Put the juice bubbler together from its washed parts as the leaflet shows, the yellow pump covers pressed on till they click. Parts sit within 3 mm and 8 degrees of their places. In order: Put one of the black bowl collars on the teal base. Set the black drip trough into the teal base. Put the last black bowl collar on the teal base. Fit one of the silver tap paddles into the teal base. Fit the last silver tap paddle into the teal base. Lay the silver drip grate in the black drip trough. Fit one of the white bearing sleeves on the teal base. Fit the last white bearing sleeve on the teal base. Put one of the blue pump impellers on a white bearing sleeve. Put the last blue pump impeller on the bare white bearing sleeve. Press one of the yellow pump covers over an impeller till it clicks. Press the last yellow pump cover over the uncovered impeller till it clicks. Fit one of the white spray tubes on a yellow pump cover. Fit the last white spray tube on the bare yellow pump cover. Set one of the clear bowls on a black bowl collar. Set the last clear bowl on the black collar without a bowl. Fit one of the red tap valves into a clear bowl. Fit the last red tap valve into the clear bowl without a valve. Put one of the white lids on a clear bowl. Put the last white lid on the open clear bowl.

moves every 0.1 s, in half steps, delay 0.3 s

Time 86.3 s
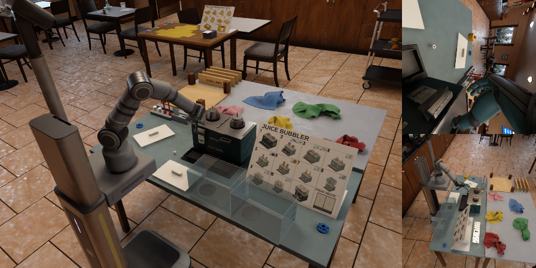C533 R480697587543572555419504559056t513505605i518573605m504574605e434611512

R444518622
R444522622502500500500
R444524622
R444524622502500502500
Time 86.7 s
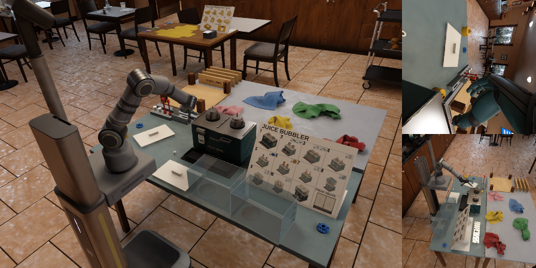C533 R470697610543571556419503558056t513505605i518574605m504574605e437613519

R444526622e520548573
R444526622502500500500e513552578
R446528623
R446530621504500500500
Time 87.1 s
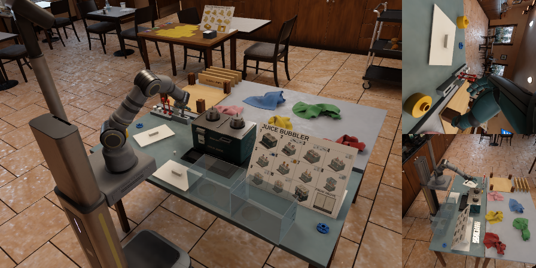C533 R461701628542571556419502558057t513505605i518574605m504574605e440620531

R446538619
R451548611
R456556600
R465556576
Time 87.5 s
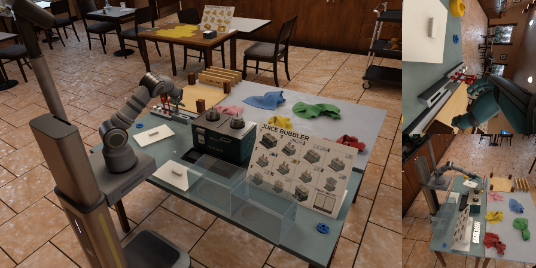C533 R451705649541571557419501558057t513505605i518574605m504574605e439629546

R475552556
R486542533
R492532521502500500500
R497520512
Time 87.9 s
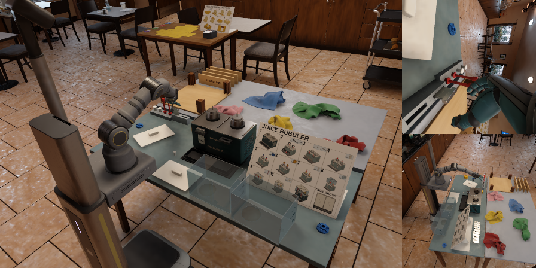C533 R444714665541571557419500558057t513505605i518574605m504574605e434640559

R499514506
R500506502
hold
hold
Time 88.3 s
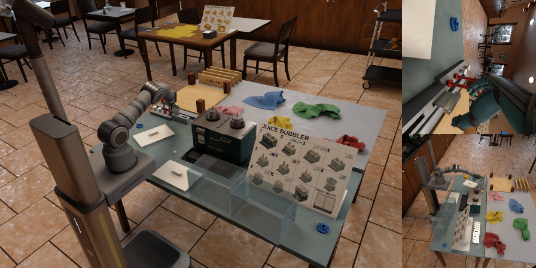C533 R442720669541571558419500558057t513505605i518574605m504574605e434645562

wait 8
R502498500
hold
hold
hold
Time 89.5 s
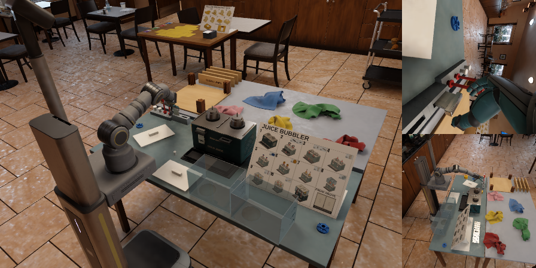C533 R442721669541571558419500558057t513505605i518574605m504574605e434645562

R504512504
R505524509500502500500
R507532511
R507528509
R505520507
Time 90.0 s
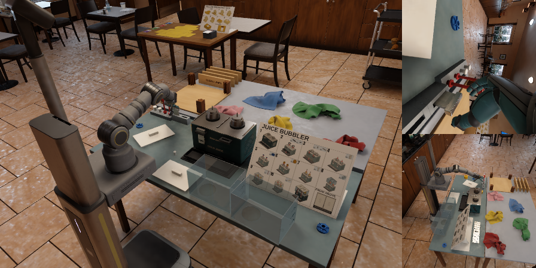C533 R442721670541571558419500558057t513505605i518574605m504574605e433647563

R504514504
hold
hold
hold
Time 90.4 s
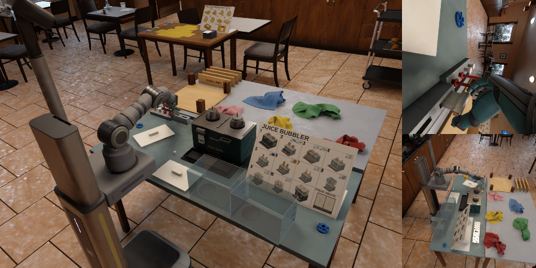C533 R443726671542571557419500559057t513505605i518574605m504574605e433651565

Rt500501500i500497500m500497500
Rt500504500i500495500m500495500
Ri500495500
Ri500495500m500495500
Rt500499500i500495500m500495500
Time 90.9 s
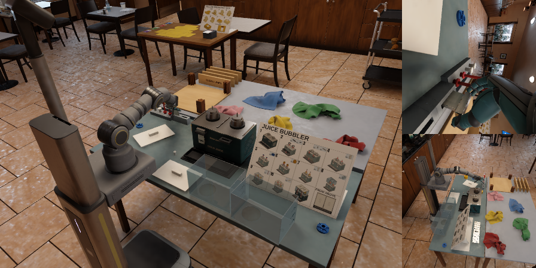C533 R443727672542571557419500559055t513505605i518573605m504573605e433652565

Rt500504500i500497500m500499500
Rt501517498i500491499m500496499
Rt502530495i500485498m500494499
Rt502531493i500482497m500491498
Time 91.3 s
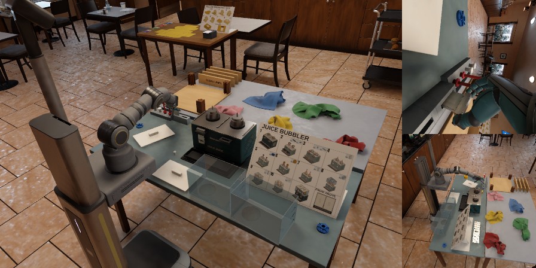C533 R443727672542571557419500559050t513506605i517568605m504568605e433652565

Rt502532493i499479496m500488498
Rm500487497
hold
Rt502531492m500488497
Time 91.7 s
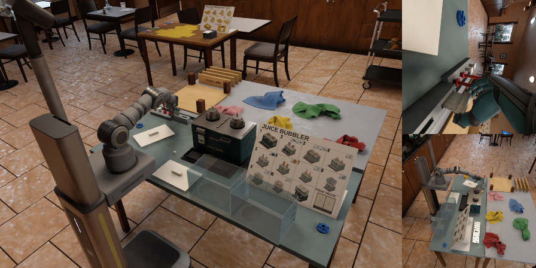C533 R443727672542571557419500559046t513510605i518568605m504569605e433652565

hold
R500496498
R500482498
R500464498
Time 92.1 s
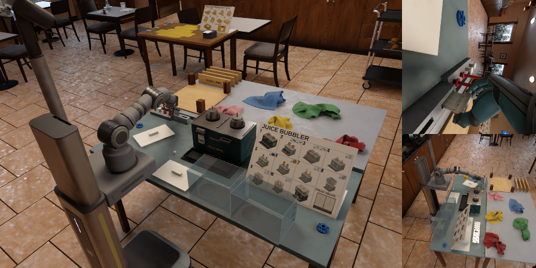C533 R443727672542571557419500559046t513509605i517568605m503568605e433652565

R500440498
R496424498e489446489
R480416486498502504500
R457418471495502509500
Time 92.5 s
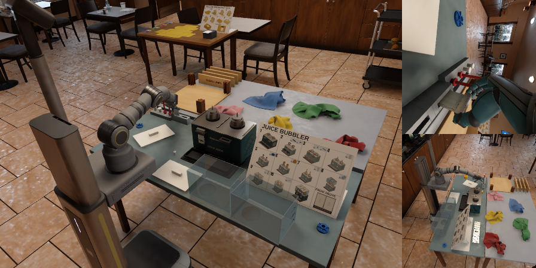C533 R443722671542571557419500559046t513509605i517568605m503568605e432648564

R429424454492500517500
R412430443490500519500
R402434438490500521500
R399438436490500521500
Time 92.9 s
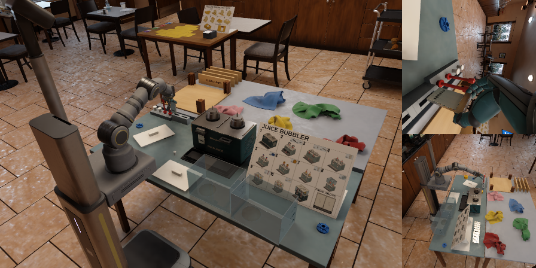C533 R437709668539573556420498559046t513509605i517568605m503568605e429635560

R401442436490500521500
R406448441490500521500
R421456451492500517500
R440466461492500513500e475466469
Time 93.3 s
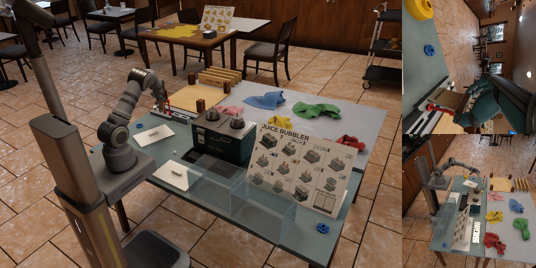C533 R420698657530581551420492560046t513509605i517568605m503568605e423621552

R459476473495500509500e484478478
R474484481
R483488488497500506500
R489492493
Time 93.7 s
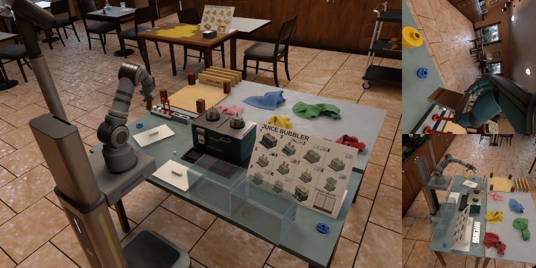C533 R408692650523585547421488560046t513509605i517568605m503568605e418613546

R495496495
R498498498
hold
hold
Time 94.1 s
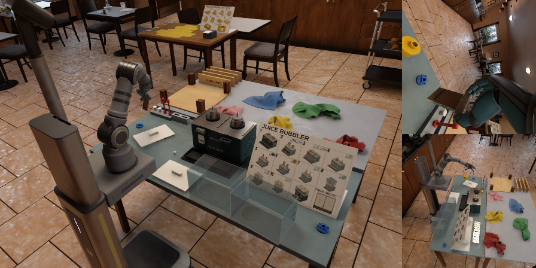C533 R405690648521586546422487561046t513509605i517568605m503568605e417612545

B500498500
B499494500
Rt501531493i500479496 B498487500
B497479500
B496471500
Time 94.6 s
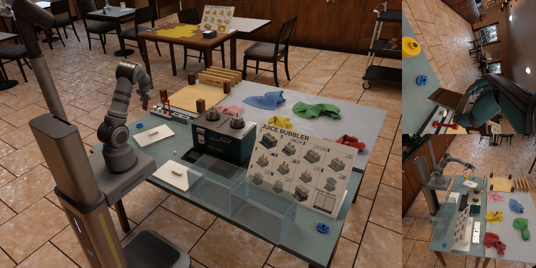C533 R406691648521586546422487561046t513509605i517568605m503568605e417612544

B495464500
B494457500
B493451500
B492445500
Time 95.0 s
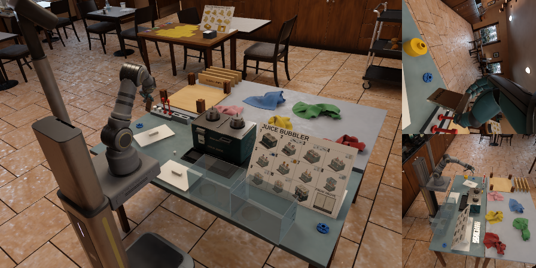C533 R413690640521586546422487561046t512509605i517568605m503568605e425612537

B492440500
B491435500
B490431500
B490428500
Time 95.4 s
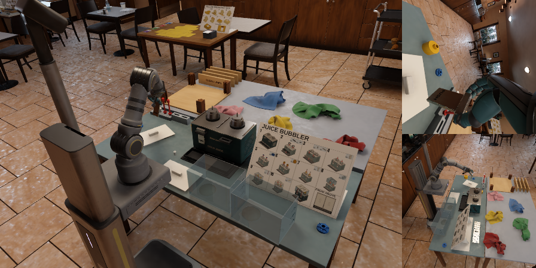C533 R428690624521586546422487561046t512509605i517568605m503568605e440612521

B490425500
B489423500
B489422500
B489422500
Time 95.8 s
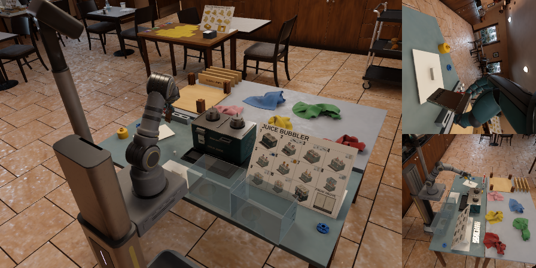C533 R449690604521586546422487561046t512509605i517568605m503568605e460612501

B489423500
B489424500
B489426500
B490428500
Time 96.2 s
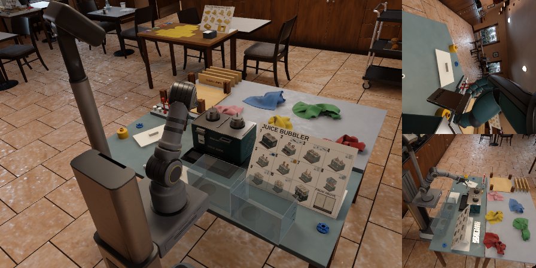C533 R471690582521586546422487561046t512509605i517568605m503568605e482612479

B491432500
B491436500
B492441500
B492446500
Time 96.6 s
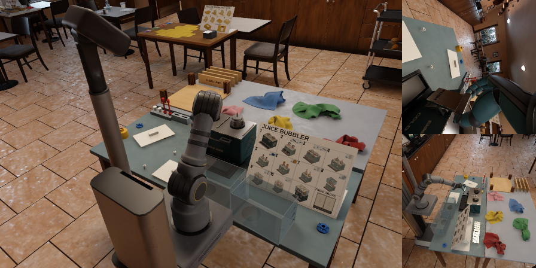C533 R492690560521586546422487561046t512509605i517568605m503568605e503612458

B493452500
B494458500
B495465500
B496473500
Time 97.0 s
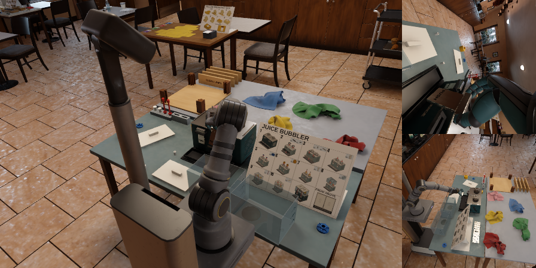C533 R507690544521586546422487561046t512509605i517568605m503568605e519612442

B497480500
B499488500
hold
hold
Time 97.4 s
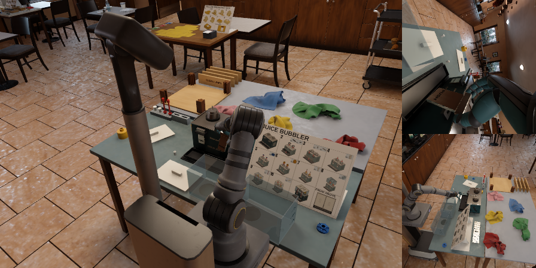C533 R516690536521586546422487561046t512509605i517568605m503568605e527612433

hold
hold
hold
R505494513t503532492
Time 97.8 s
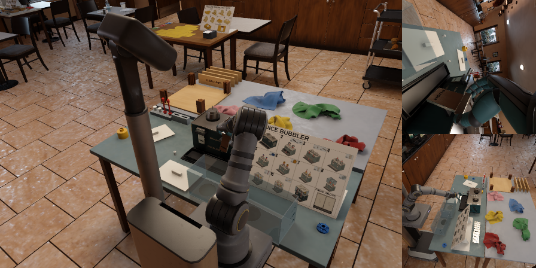C533 R516690535521586546422487561046t512509605i517568605m503568605e528612432

R507488529
R510478553
R514472572
R514470584
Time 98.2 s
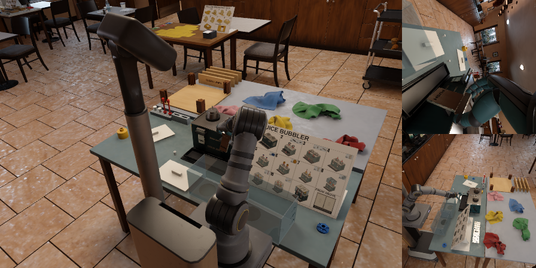C533 R517690537521586546422487561046t513509605i517568605m503568605e527613434

R516476586
R514486574
R511498558
R508508537
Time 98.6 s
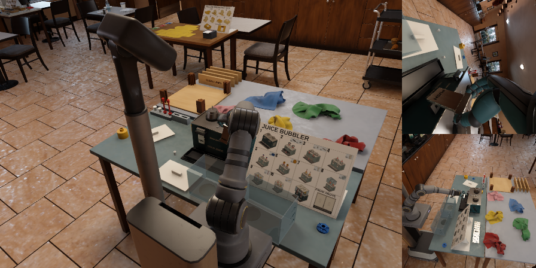C533 R519685550521586546421487560046t513509605i517568605m503568605e524618442

R506512521
R503512510
R502508504
hold
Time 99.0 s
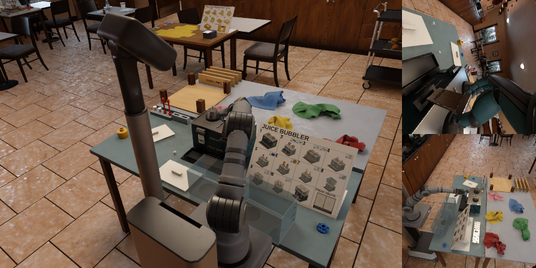C533 R520686558521586546422487561046t513509605i517568605m503568605e522625449

R502502498
hold
hold
hold
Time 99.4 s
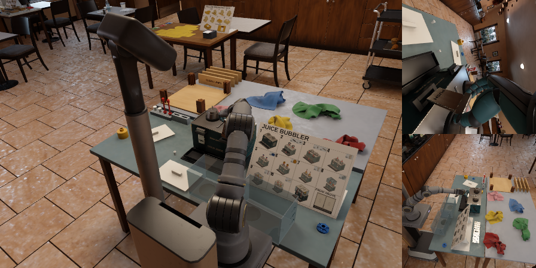C533 R520688559521586546422487561046t513509605i517568605m503568605e523626450

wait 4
R502500498500500502500
R502502500498500502500
R502502500496500504500
R500502500
R500502498
R502504498498500500500
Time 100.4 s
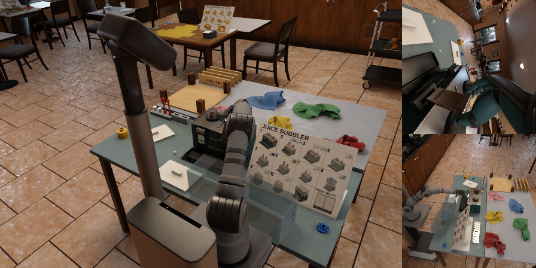C533 R520688559521587546422487561046t513509605i517568605m503568605e523626450

R502506498
R502506500
R506506499
R510502499
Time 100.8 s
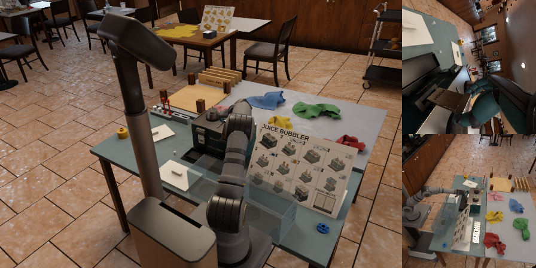C533 R520689559520587544422487561046t513509605i517568605m503568605e522627450

R514500500
R512500501
R504500498505500493500
R495500493508500485500
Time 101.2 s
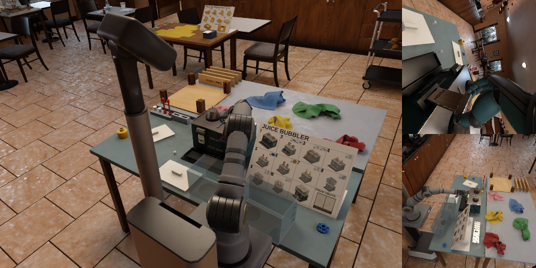C533 R521690559520588544422487561046t513509605i517568605m503568605e523628451

R484500486513500477500
R474502483513500471500
R468506480516498468500
R466508480516496468500
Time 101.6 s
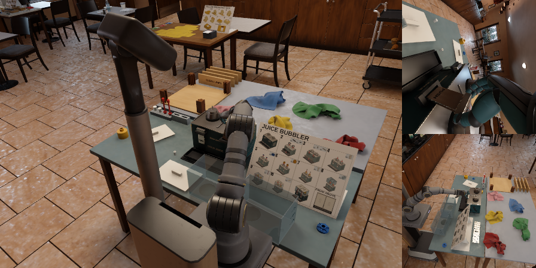C533 R522690559524585546421490561046t513509605i517568605m503568605e522626449

R476506485511496475500
hold
hold
R500500498500500500500
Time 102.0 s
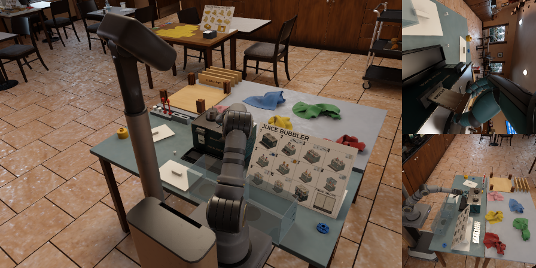C533 R517691556538575554419499559046t513509605i517568605m503568605e521621446

hold
hold
hold
R500510498
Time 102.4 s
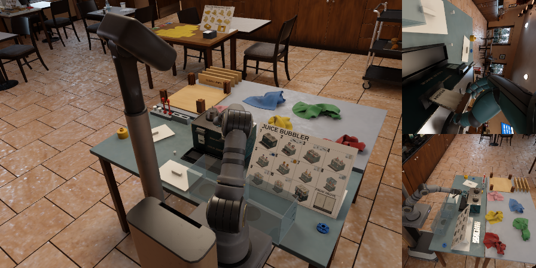C533 R516691556541573555419501559046t513509605i517568605m503568605e520621446

R500524496498500498500
R500546496
R502558498
R502562498
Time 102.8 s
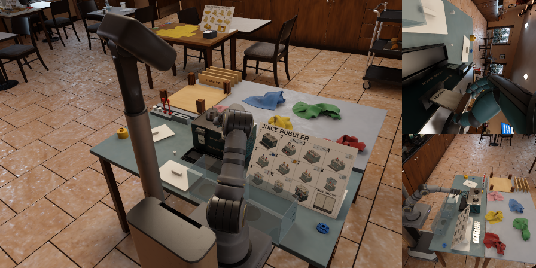C533 R515693556541573555419501559046t513509605i517568605m503568605e521621446

R502554500
R500542498
R500532498
R500522498
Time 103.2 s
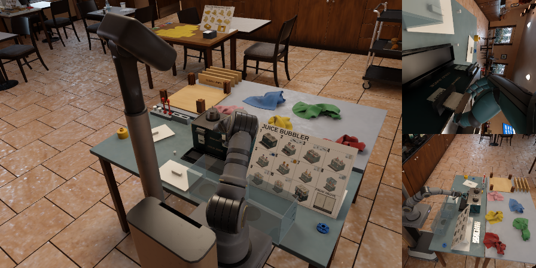C533 R516703556542573554419502559046t513509605i517568605m503568605e526627449

R502514498t501524495i500484497m500492498
Rt500508500i500495500m500497500
Rt500499500i500501500m500501500
Rt500499500i500502500
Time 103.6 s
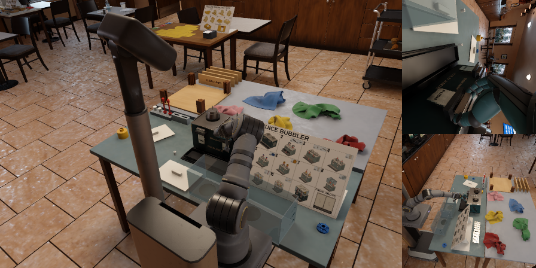C533 R516708556542573555419502559046t513509605i517568605m503568605e530630450

Rt500499500i500502500m500502500
Rt500498500i500502500m500502500
Rt500494500i500505500m500506500
Rt500495500i500507500m500506500
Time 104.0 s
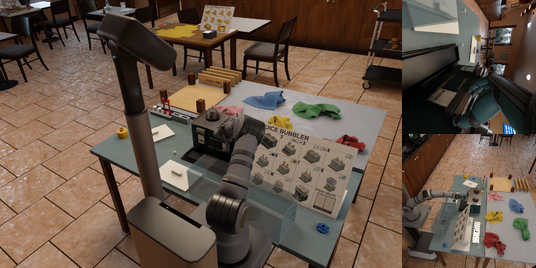C533 R516708555542573555419502559051t513507605i517570605m503570605e530631450

Rt500498500i500504500m500503500
Ri500501500
Rt500502500
hold
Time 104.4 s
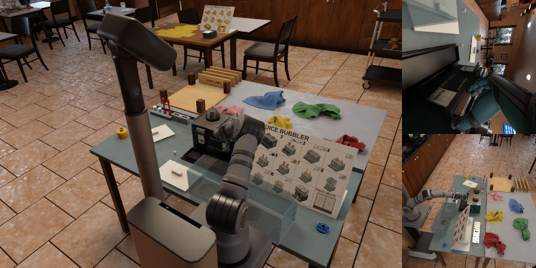C533 R516708555542573555419502559059t513503605i517575606m503575605e530631450

hold
R500484500
R498468498
R485444492496500504500
R468428482491500507500e422440477
R449410474487500511500e401432468
R439400467482502512500t500502500i500498500m500497500e402438460
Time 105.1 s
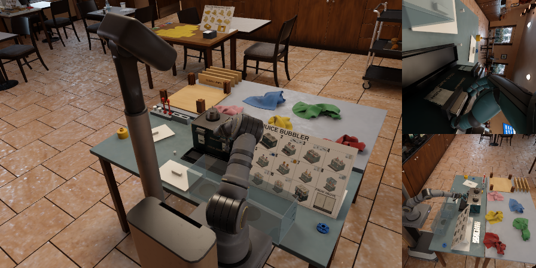C533 R515704555541573554419502559059t513504605i517575606m503575605e527627449

R434396464480502514500t500507500i500493500m500492500
R434396464480502514500t500511500i500489500m500488500
R436404464482502514500t500511500i500489500m500488500
R441414467484500512500t500511500i500489500m500489500
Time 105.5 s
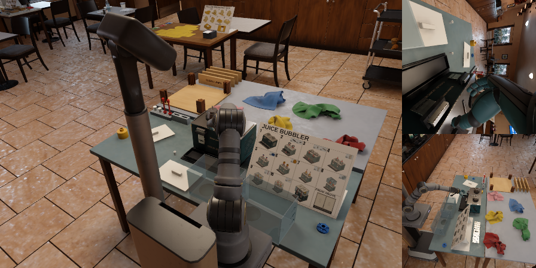C533 R505689550536580548419502559055t513505605i517573606m503572605e511617443

R451432472487500511500t500510500i500494500m500495500
R464446480489500507500t500503500i500494500m500496500
R475464487491500505500t500504500
R483474492t500503499i500496499m500497499
